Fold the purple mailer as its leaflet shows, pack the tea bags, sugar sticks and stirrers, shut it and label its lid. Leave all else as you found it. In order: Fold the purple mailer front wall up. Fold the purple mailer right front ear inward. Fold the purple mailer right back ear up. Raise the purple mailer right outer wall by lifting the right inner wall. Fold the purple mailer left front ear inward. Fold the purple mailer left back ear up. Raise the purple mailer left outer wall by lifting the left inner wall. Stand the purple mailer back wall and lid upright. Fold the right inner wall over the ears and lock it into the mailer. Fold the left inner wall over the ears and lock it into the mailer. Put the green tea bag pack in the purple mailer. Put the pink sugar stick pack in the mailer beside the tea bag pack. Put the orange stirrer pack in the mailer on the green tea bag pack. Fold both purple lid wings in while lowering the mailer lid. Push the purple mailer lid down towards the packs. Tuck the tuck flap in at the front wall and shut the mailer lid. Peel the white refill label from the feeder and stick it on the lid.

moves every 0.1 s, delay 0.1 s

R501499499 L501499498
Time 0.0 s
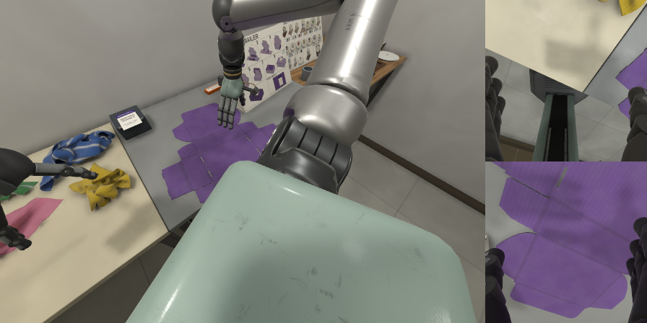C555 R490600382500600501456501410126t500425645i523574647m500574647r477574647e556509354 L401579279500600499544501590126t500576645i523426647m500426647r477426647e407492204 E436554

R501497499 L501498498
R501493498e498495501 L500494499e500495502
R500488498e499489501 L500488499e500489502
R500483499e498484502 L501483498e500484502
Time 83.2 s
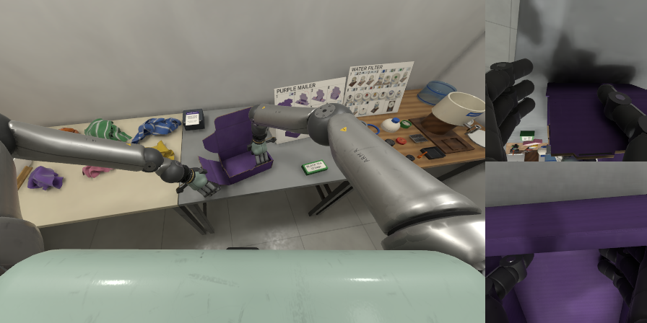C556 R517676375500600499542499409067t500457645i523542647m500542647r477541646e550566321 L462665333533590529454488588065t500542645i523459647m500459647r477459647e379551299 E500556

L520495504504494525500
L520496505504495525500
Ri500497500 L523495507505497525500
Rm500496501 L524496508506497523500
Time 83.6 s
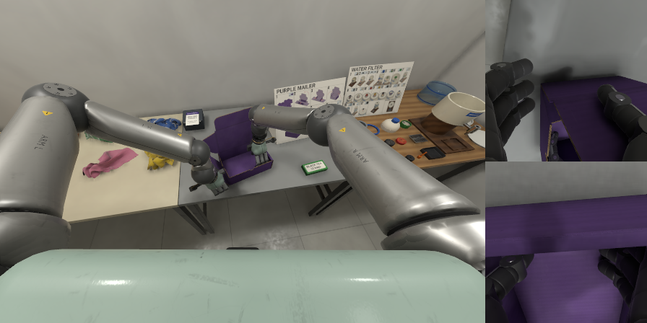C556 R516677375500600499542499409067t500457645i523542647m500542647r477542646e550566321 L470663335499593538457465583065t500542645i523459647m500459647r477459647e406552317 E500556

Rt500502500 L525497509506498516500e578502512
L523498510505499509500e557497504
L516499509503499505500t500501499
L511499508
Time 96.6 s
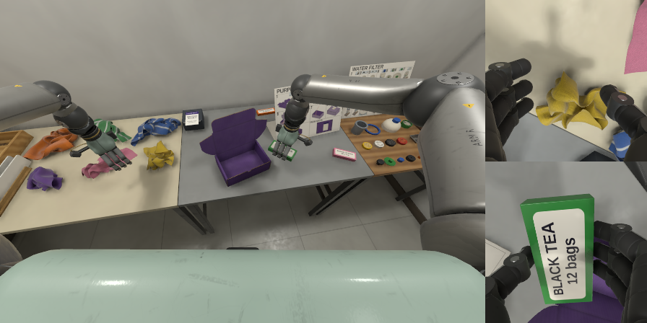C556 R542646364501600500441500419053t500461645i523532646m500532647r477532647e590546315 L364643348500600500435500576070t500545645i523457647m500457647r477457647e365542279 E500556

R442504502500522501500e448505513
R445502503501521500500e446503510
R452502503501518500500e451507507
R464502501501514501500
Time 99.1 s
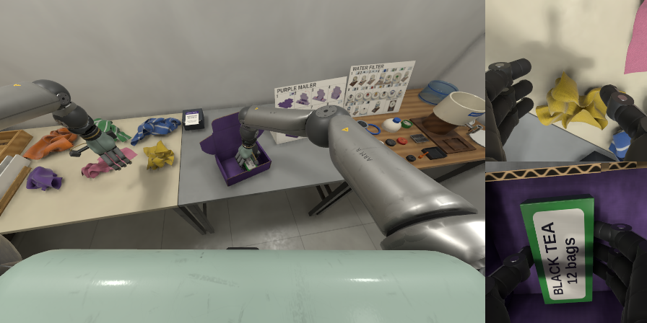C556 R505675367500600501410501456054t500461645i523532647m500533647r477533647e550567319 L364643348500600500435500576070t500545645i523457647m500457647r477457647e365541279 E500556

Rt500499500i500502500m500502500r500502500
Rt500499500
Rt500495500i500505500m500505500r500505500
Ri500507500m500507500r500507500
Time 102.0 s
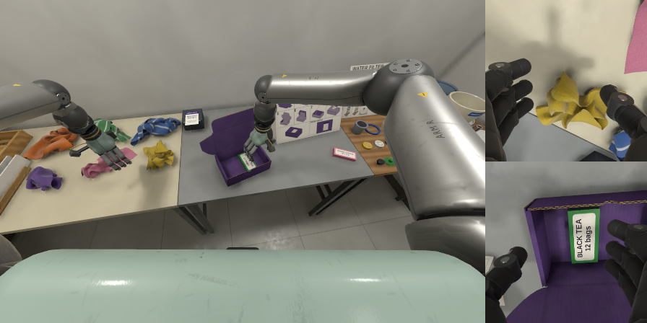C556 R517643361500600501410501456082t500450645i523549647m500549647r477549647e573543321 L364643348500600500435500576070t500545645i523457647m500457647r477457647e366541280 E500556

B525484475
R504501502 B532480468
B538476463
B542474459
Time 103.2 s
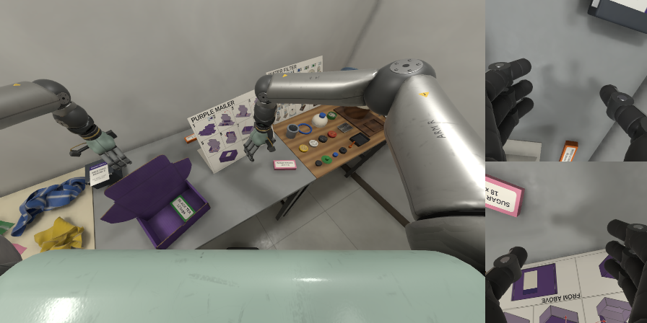C556 R517644360500600501410500456082t500450645i523549647m500549647r477549647e572543319 L364642348500600500435500576070t500545645i523457647m500457647r477457647e365541278 E500556

B536477465
B530481470
B523486477
B516491484
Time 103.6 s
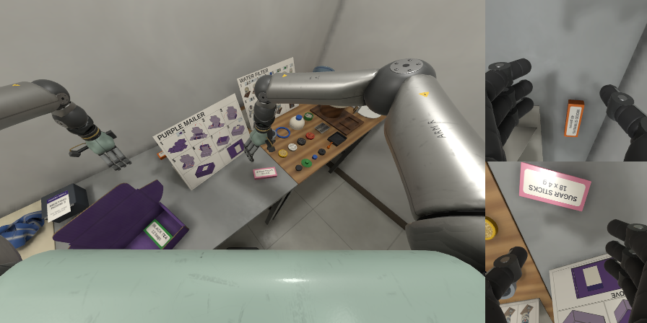C556 R517644360500600501410500456082t500450645i523549647m500549647r477549647e572543319 L364642347500600500435500576070t500545645i523457647m500457647r477457647e364541278 E500556

B509495491
hold
hold
hold
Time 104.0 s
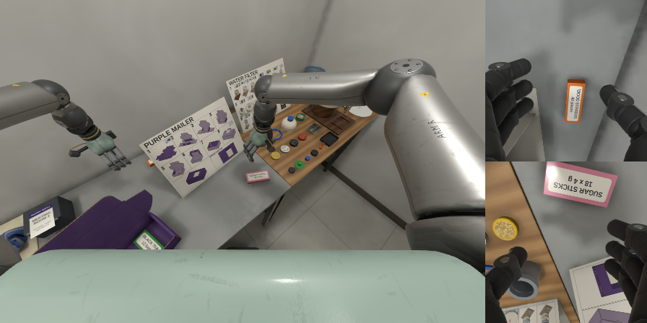C556 R517644360500600501410500456082t500450645i523549647m500549647r477549647e572543319 L364642347500600500435500576070t500545645i523457647m500457647r477457647e364541278 E500556

hold
hold
hold
hold
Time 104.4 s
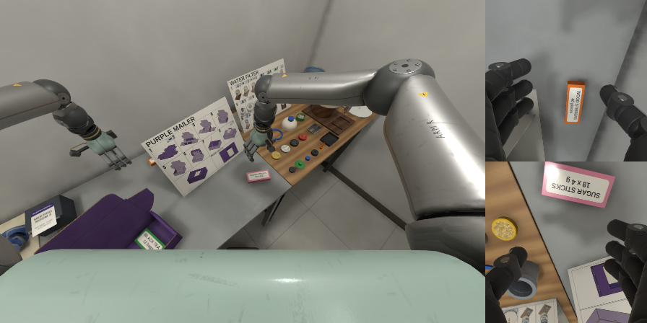C556 R517644361500600501410501456082t500450645i523549647m500549647r477549647e572543320 L364643348500600500435500576070t500545645i523457647m500457647r477457647e365541279 E500556

hold
hold
R503503495500489500500 L513511517
R505507491500477500500 L526523535500499500500
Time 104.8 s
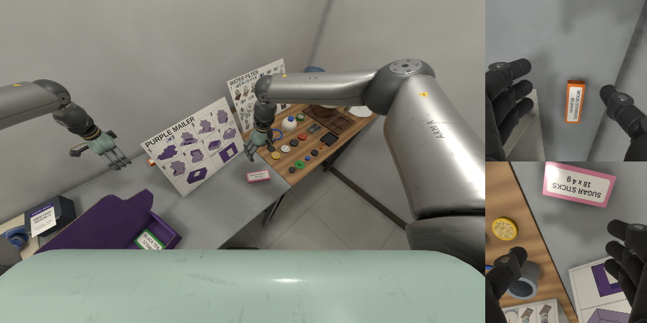C556 R517643361500600501410501456082t500450645i523549647m500549647r477549647e572543320 L364642348500600500435500576070t500545645i523457647m500457647r477457647e365541279 E500556

R507510491499473500500 L532527541
R507509491499473500500 L529525539
R505508489500472500500 L523520530501499500500
R504507489500473500500 L515512518
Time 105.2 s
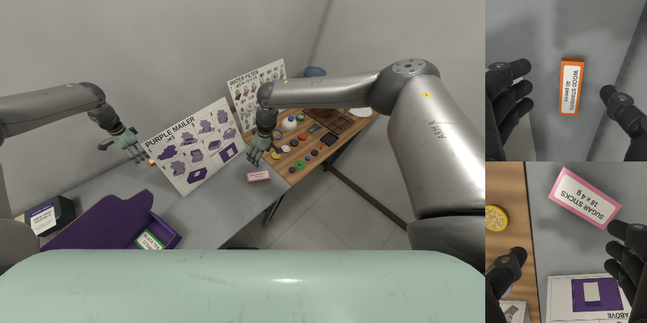C556 R519647357500600500433500426082t500450645i523549647m500549647r477549647e574543319 L376654364500600499434501575070t500545645i523457647m500457647r477457647e379548297 E500556

R504507488500473500500 L508505508
R505507489500473500500e499496500 L503501502
R506508490500473500500
R505508490500473500500 L501499499
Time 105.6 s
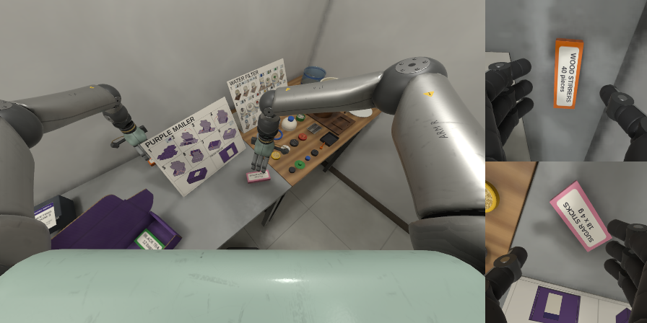C556 R520651353500600501469501405082t500450645i523549647m500549647r477549647e575542319 L380658370501600500433500575070t500545645i523457647m500457647r477457647e386552303 E500556

R505508491499475500500
R505506492500478500500
R504505493500483500500
R502503495500489500500
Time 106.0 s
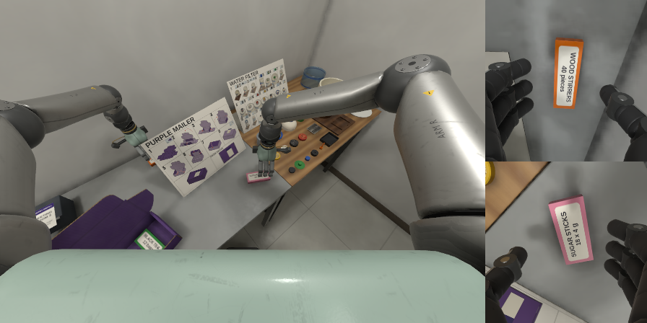C556 R522655349500600500507500400082t500450645i523549647m500549647r477549647e576541319 L380658370501600500433500575070t500545645i523457647m500457647r477457647e386552303 E500556

R501501497500495500500
hold
R501499499500500500500
hold
hold
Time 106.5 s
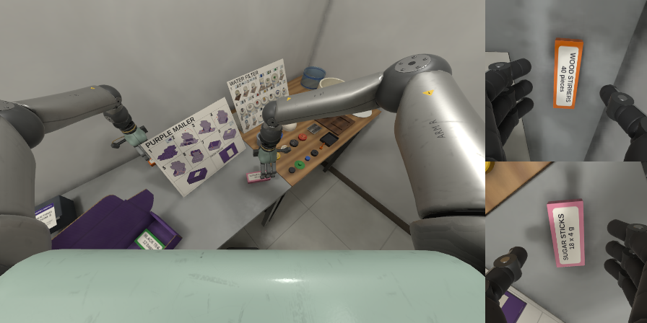C556 R523656348500600500517500401082t500450645i523549647m500549647r477549647e576541319 L380658371501600500433500575070t500545645i523457647m500457647r477457647e386552303 E500556

hold
hold
L502498498
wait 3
R496517496t500505500i500497500m500497500r500497500
R491534494500499500500t500507500i500495500m500496500r500496500
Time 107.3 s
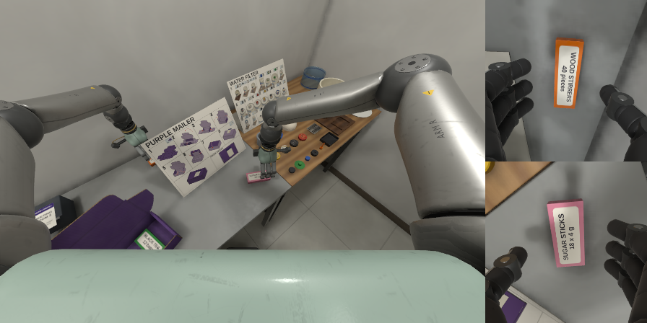C556 R522657348500600500517500401082t500450645i523549647m500549647r477549647e576541319 L380658370501600500433500575070t500545645i523457647m500457647r477457647e385552302 E500556

R491537494t500506500r500496500
R494530498t500503500i500495500m500496500r500495500e485521502
R498524498i500495500m500496500r500495500e489517501
R500519498t500501500i500495500m500495500r500495500e493514500 L501498498
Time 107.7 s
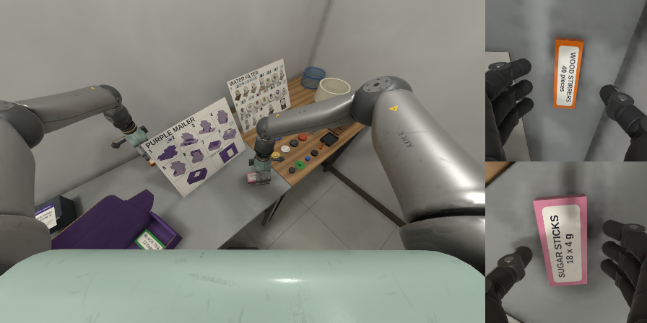C556 R519672346501600500518500402072t500455645i523543647m500544647r477544647e570551320 L380658370501600500433500575070t500545645i523457647m500457647r477457647e386552302 E500556

R502511498t500503500i500495500m500495500r500495500
R501504499t500504500i500495500m500495500r500495500
Rt500505500i500495500m500495500r500495500
Rt500505500i500495500m500495500r500495500
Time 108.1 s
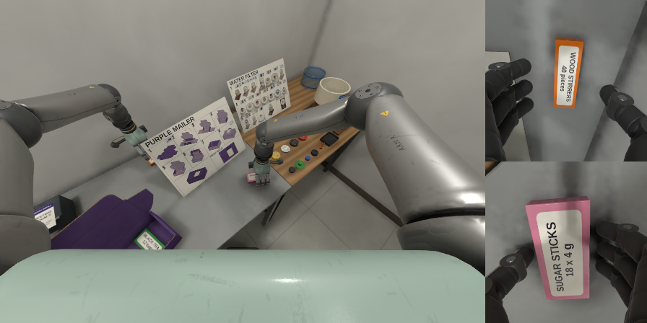C556 R519676346500600500518500402064t500457645i523538647m500539647r477538647e568554321 L380657370501600500433500575070t500545645i523457647m500457647r477457647e385552302 E500556

Rt500505500i500495500m500495500r500495500
Rt500505500i500495500m500495500r500495500e502505499
Rt500505500i500495500m500495500r500495500
Rt500505500i500495500m500494500r500495500
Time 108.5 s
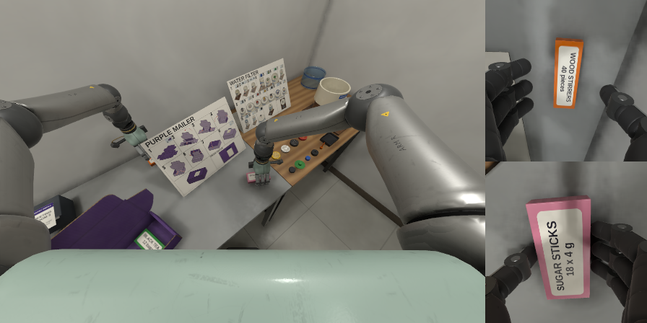C556 R519676346500600500518500402053t500462645i523532647m500534647r477533647e569555320 L380658370501600500433500575070t500545645i523457647m500457647r477457647e385552302 E500556

Rt500501500i500495500m500494500r500494500
Ri500500499m500494500r500499500
Rt500504499i500499499m500499499r500499499
Rt500509498i500498499m500499499r500498499
Rt500512498i500495500m500497499r500496499
Rt500510498
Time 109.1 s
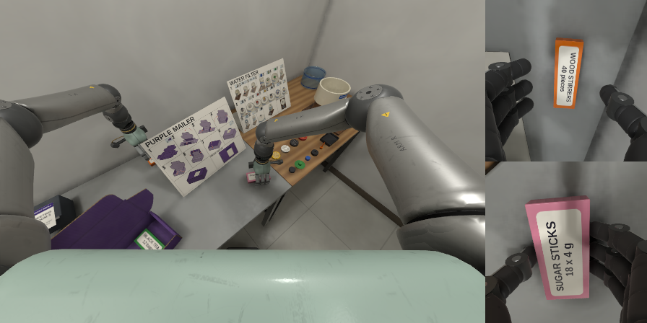C556 R519676346500600500518500402049t500464645i523530646m500530647r477530647e569555320 L380658370501600500433500575070t500545645i523457647m500457647r477457647e385552302 E500556

Ri500495499m500495499r500495499 L504507501t500497500i500503500m500503500r500503500
L508524505t500495500i500505500m500505500r500505500
Ri500495499 L510533507
L508533506t500495500i500505500m500505500r500505500
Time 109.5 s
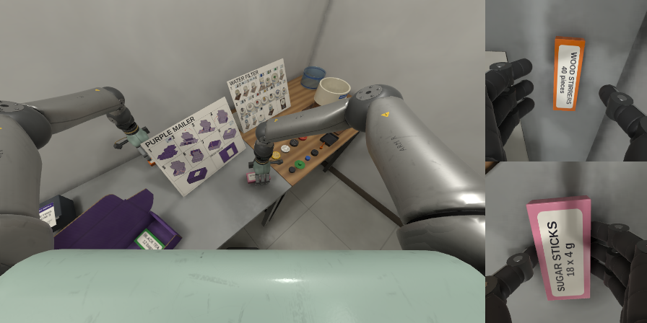C556 R519676347500600500518500402048t500465645i523530646m500530647r477530647e569555321 L381662372501600500433500575066t500543645i523459647m500459647r477459647e389555305 E500556

L504526503t500495500i500505500m500505500r500505500
L502519499t500495500
L501513497t500495500i500505500m500505500r500505500
L501505498t500495500i500505500m500505500r500505500
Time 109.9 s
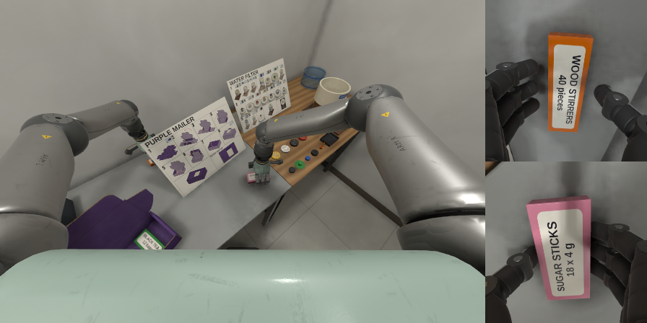C556 R519676346500600500518500402047t500465645i523530646m500530647r477530647e569555320 L383675374501600500433501575055t500538645i523465647m500465647r477465647e397565308 E500556

L501501498t500495500i500505500m500505500r500506500
Lt500495500i500505500m500505500r500506500
Lt500495500i500505500m500505500r500506500
Lt500495500i500505500m500505500r500506500
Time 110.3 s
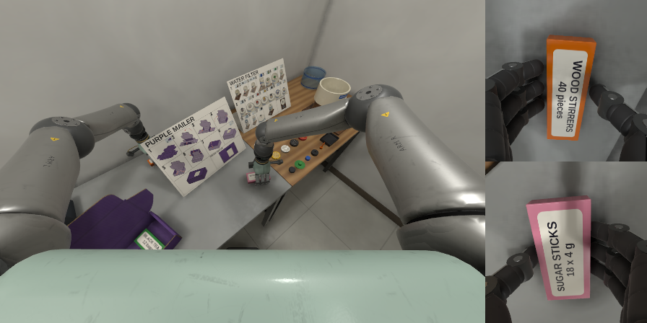C556 R519676346500600500518500402047t500465645i523530646m500530647r477530647e569555320 L383677374501600500433500575045t500533645i523470647m500470647r477471647e398567308 E500556

Lt500495500i500505500m500505500r500506500
Lt500495500i500505500m500505500r500506500
Lt500500499i500501500m500506500r500501500
Lt500496499i500501499m500501499r500502499
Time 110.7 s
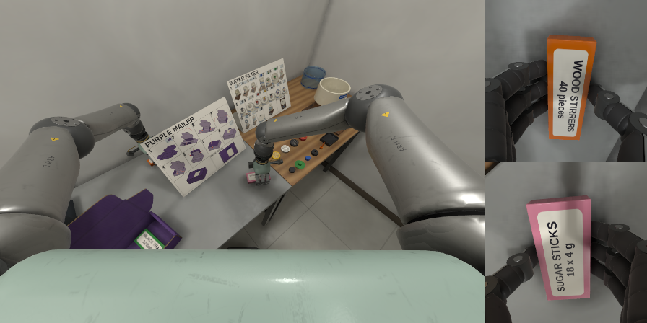C556 R519676346500600500518500402047t500465645i523530646m500530647r477530647e569555320 L383677374501600500433500575037t500530646i523475647m500475647r477476647e398567308 E500556

Lt500492498i500502499m500502499r500504498
Lt500488497i500504498m500503498r500505498
Li500505499m500504499
R501492499 L502491498t500490498
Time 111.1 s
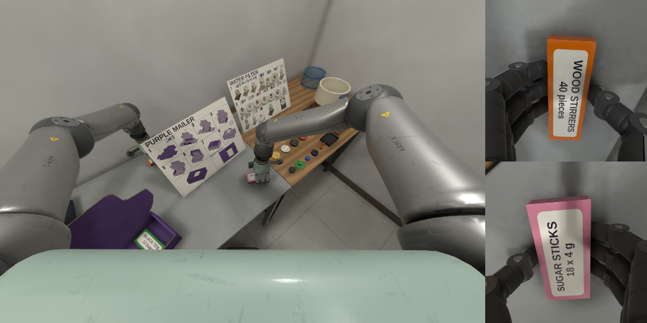C556 R519676346500600500518500402047t500465645i523530646m500530647r477530647e569555320 L383677374501600500433500575036t500529645i523475646m500475646r477476647e398567308 E500556

R501479499 L502478498t500491498
R500466497 L499467495
R499458494 L496461492
R498455488 L490459486
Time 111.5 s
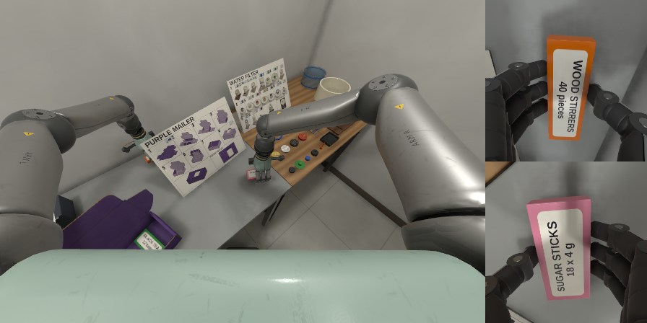C556 R518666346500600500518500402047t500465645i523530646m500530647r477530647e571550320 L382667373500600501433500575035t500528645i523475646m500475647r477476647e393560306 E500556

R496454481 L484459479e473469482
R494459476 L477463471e469472476
R493468475 L472468464
R495479480 L471475462
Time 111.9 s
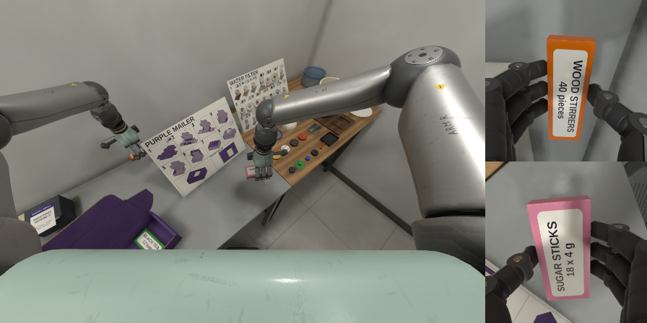C556 R516647338500600501518501402047t500465645i523530646m500530647r477530647e576538319 L374651364500600501433500575035t500528645i523475646m500475647r477476647e379547297 E500556

R497489488 L472479464
R500496494 L477483470
L485488479
L492493487
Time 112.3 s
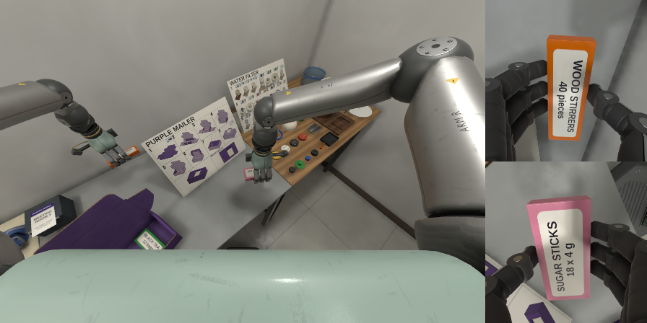C556 R515643334500600500518500402047t500465645i523530646m500530647r477530647e577535319 L363643350501600501433500575035t500528645i523475646m500475647r477476647e367542282 E500556

hold
R501499499
hold
hold
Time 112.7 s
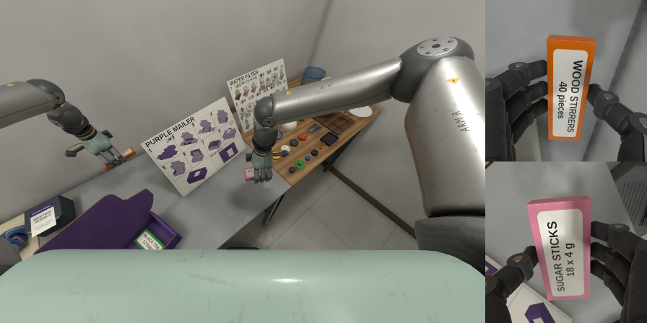C556 R515643333500600500518500402047t500465645i523530646m500530647r477530647e577535318 L361642348501600500433500575035t500528645i523475646m500475647r477476647e365542278 E500556

B499500502
B497500509
B495500519
B492501529
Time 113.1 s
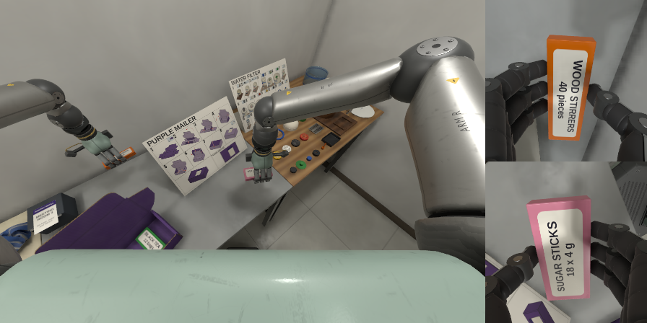C556 R515643333500600500518500402047t500465645i523530646m500530647r477530647e577534318 L361642348500600500433500575035t500528645i523475646m500475647r477476647e365542279 E500556

B488501539
B485501548
L500498497 B484500555
B482500562
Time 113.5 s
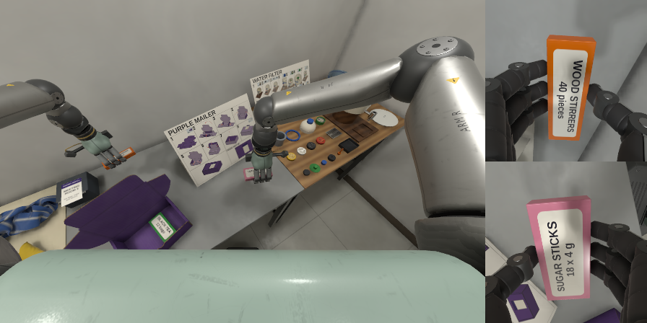C556 R515643333500600500518500402047t500465645i523530646m500530647r477530647e579534317 L361642347501600500433500575035t500528645i523475646m500475647r477476647e366542281 E500556

B480500569
Ri500494498 B478500573
B478500576
B477500578
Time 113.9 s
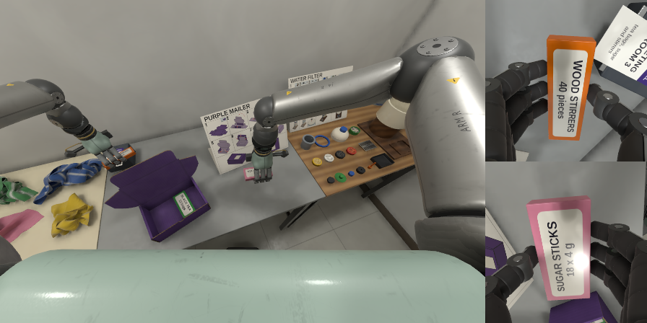C556 R515643333500600500518500402047t500465645i523530646m500530647r477530647e580534317 L361642347501600500433500575035t500528645i523475646m500475647r477476647e367542283 E500556

B476500580
B477500578
B478500577
B479500574
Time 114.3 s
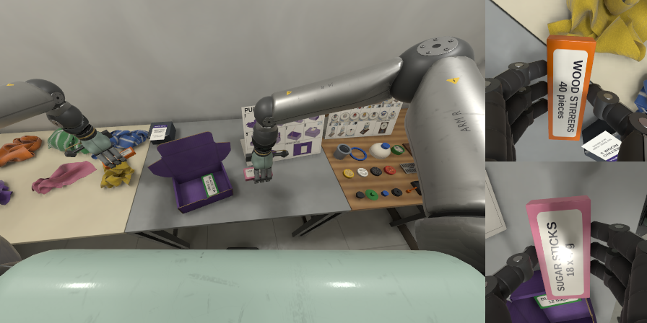C556 R515643333501600500518500402047t500465645i523530646m500530647r477530647e580534317 L361642348501600500433500575035t500528645i523475646m500475647r477476647e367542284 E500556

B479500570
B481500563
L502498499500500501500 B483500558
B486500549
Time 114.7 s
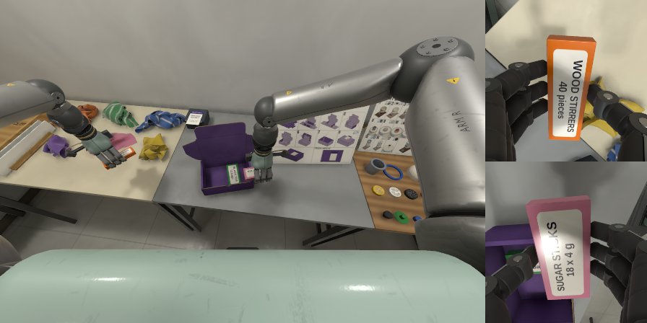C556 R515643334501600500518500402047t500465645i523530646m500530647r477530647e580535318 L361642348501600500433500575035t500528645i523475646m500475647r477476647e367542282 E500556

B488501541
B491501531
B494500523
B497500512
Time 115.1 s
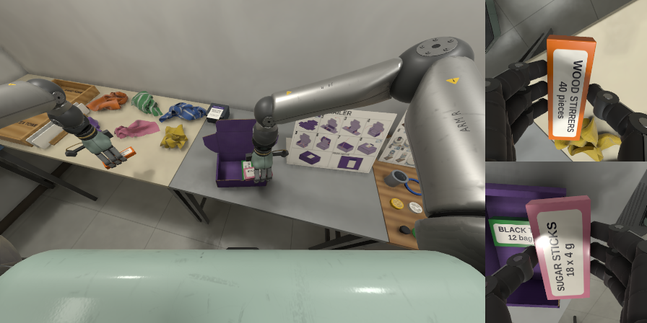C556 R515643334501600500518500402047t500465645i523530646m500530647r477530647e578535319 L361642348500600500433500575035t500528645i523475646m500475647r477476647e366542281 E500556

R501499499500500501500
hold
hold
R501499499
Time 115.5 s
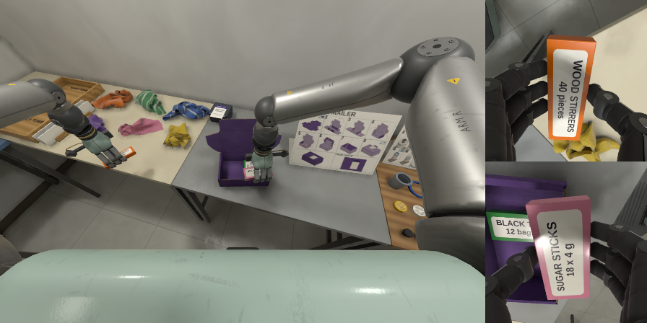C556 R515643334500600500518500402047t500465645i523530646m500530647r477530647e577535318 L361642348500600500433500575035t500528645i523475646m500475647r477476647e365542279 E500556

hold
hold
hold
hold
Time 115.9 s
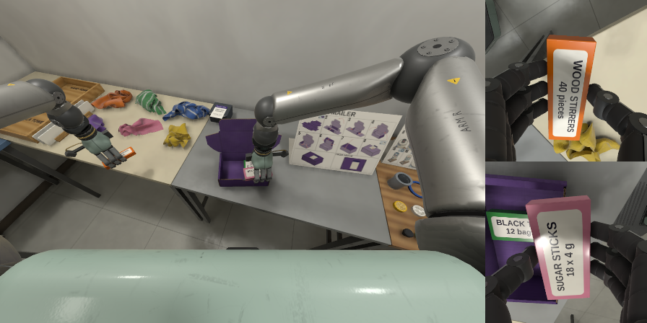C556 R515643334500600500518500402047t500465645i523530646m500530647r477530647e577535318 L361642348500600500433500575035t500528645i523475646m500475647r477476647e365542279 E500556

R495500503500512500500 L526499496500491500500
R488501507500523500500 L551499492500481500500
R486502509500528500500 L562498491500477500500
R486502509501528500500 L561499491499477500500
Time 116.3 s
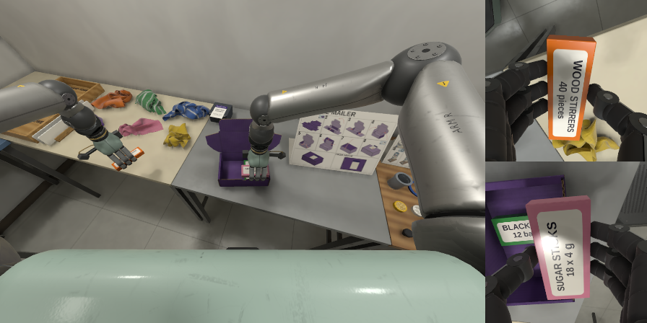C556 R511644336500600500495500400047t500465645i523530646m500530647r477530647e575536319 L375642346500600501421499561035t500528645i523475646m500475647r477476647e364542278 E500556

R487501509501527500500 L560499492499478499500e508499514
R486501509501527500500 L561499491500477499500e510499516
R486502509500528500500 L561499491500477499500e514500520
R486502508500528501500 L558500491499478499500
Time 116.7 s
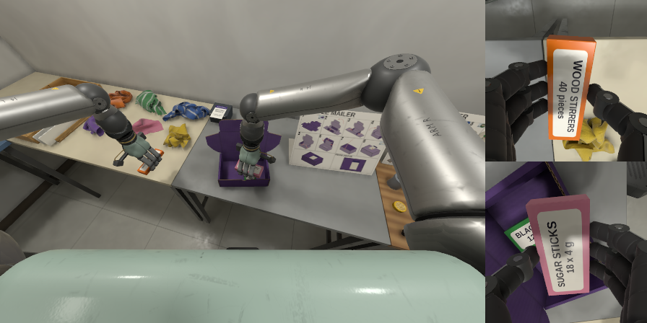C556 R505645340501600500455500411047t500465645i523529646m500530647r477530647e569541321 L401643343499600501405499531035t500528645i523475646m500475647r477476647e367543282 E500556

R486501509501527501500 L553499493499479499500
R486501509501527500500 L546498493500482500500
R486501508500528500500e480502501 L531499494500488500500
R486501508500527500500e479496501 L517499496499493499500
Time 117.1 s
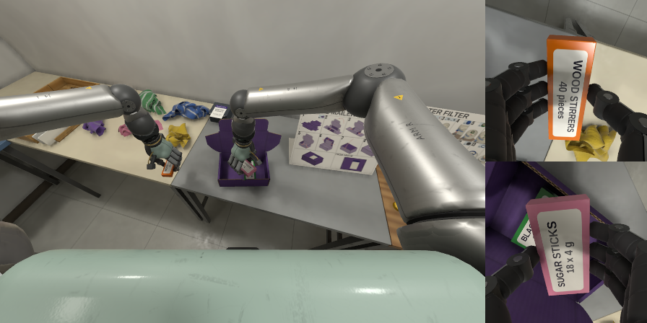C556 R498646344500600500422500437047t500465645i523529646m500530647r477530647e562546321 L422642340499600500400499504035t500528645i523475646m500475647r477476647e373543291 E500556

R485500509501527500500e479500500 L508499498
R486501509501527500500
R488502508501526500500 L501499499
R489501507501524501500
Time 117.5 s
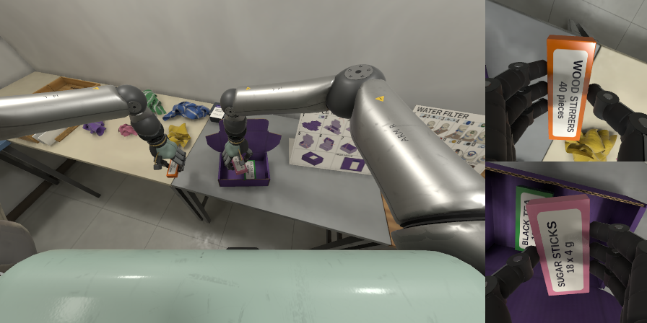C556 R492647349500600500403500474047t500465645i523529646m500530647r477530647e554546322 L425642340500600500400500499035t500528645i523475646m500475647r477476647e376544293 E500556

R493500505500518501500
R496500503500510500500e487494499
R498499501500505500500
hold
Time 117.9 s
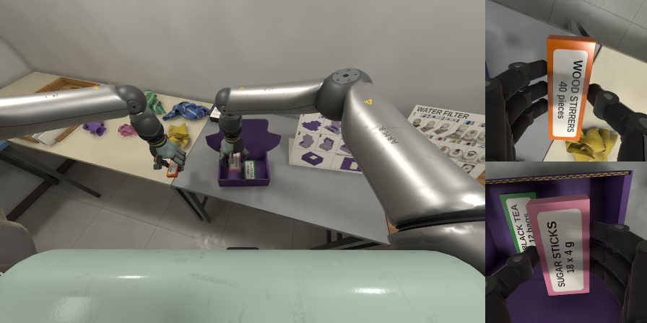C556 R488648351500600500400500497047t500465645i523529646m500530647r477530647e549548321 L425642340500600500400500500035t500528645i523475646m500475647r477476647e375544293 E500556

hold
hold
hold
hold
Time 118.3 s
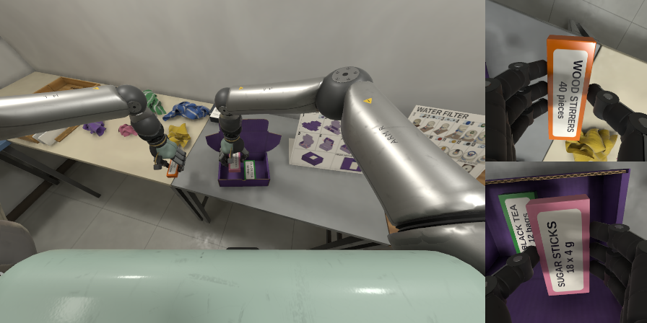C556 R488648351500600500400500498047t500465645i523529646m500530647r477530647e549547321 L425642340500600500400500500035t500528645i523475646m500475647r477476647e375544293 E500556

hold
L500499499
hold
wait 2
R501515499
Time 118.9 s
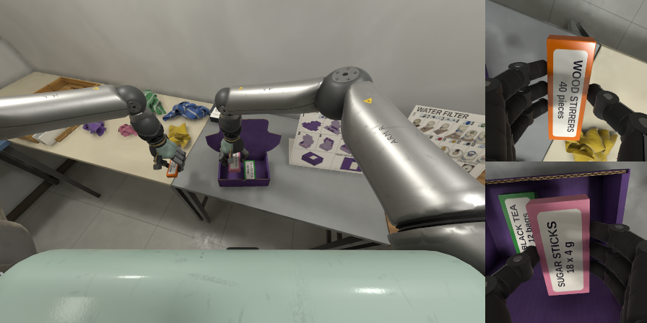C556 R488648351500600500400500498047t500465645i523529646m500530647r477530647e549547321 L425643340500600500400500500035t500528645i523475646m500475647r477476647e375544293 E500556

R501531499
R501538498
R500536499
R501534498
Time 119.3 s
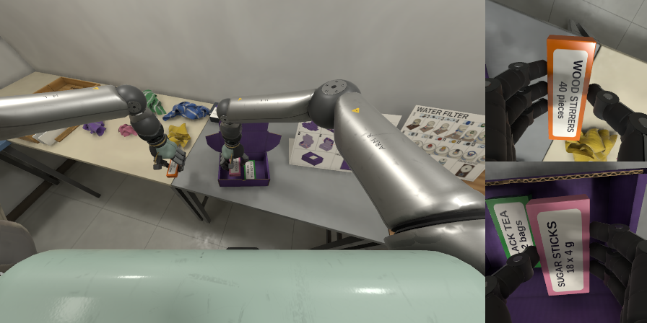C556 R488659352500600499400500498047t500465645i523529646m500530647r477530647e546554321 L425643340500600500400500500035t500528645i523475646m500475647r477476647e375544293 E500556

R501531498
R501523498
R501515499t500506499i500496499m500497499r500496499
R501508500t500502500i500499500m500499500r500499500
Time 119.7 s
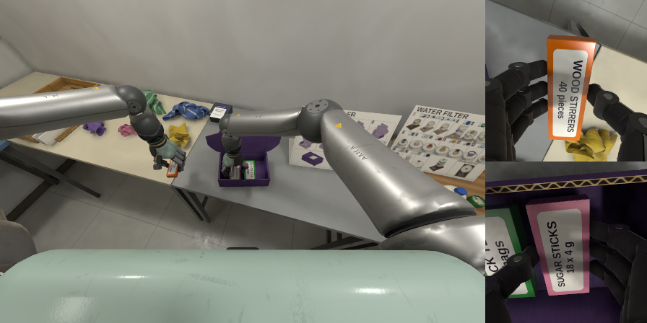C556 R488673351500600499400500498047t500465645i523529646m500530647r477530647e543564319 L425643340500600500400500500035t500528645i523475646m500475647r477476647e375544293 E500556

R501503499t500499500i500501500m500501500r500501500
hold
Ri500501500m500501500r500501500
Rt500499500i500501500m500502500r500502500
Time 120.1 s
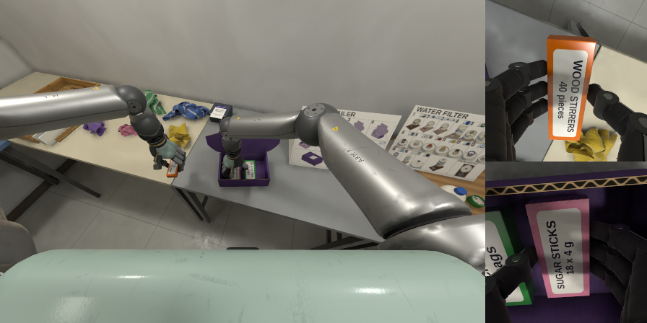C556 R488675352500600500400500498050t500463645i523530646m500531647r477531646e542565319 L425643340500600500400500500035t500528645i523475646m500475647r477476647e375544293 E500556

Rt500497500i500503500m500503500r500503500
Rt500495500i500504500m500504500r500504500
Ri500504500m500504500
Rt500497500
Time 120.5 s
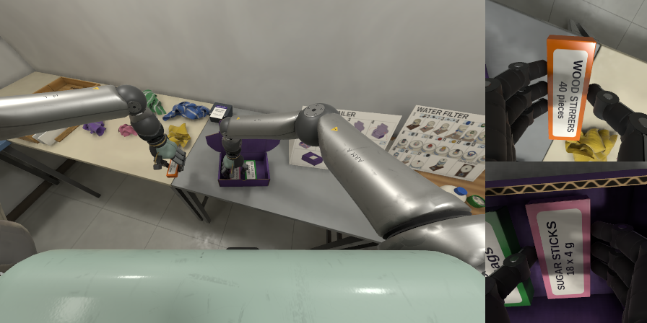C556 R488675351500600500400500498056t500460645i523533646m500534647r477534646e542565319 L425643340500600500400500500035t500528645i523475646m500475647r477476647e375544293 E500556

Rt500499500
Rr500501500
R502490499t500501500i500502500m500502500r500503500
R502472499i500503501e506480504
R503459498m500502500 L506499499
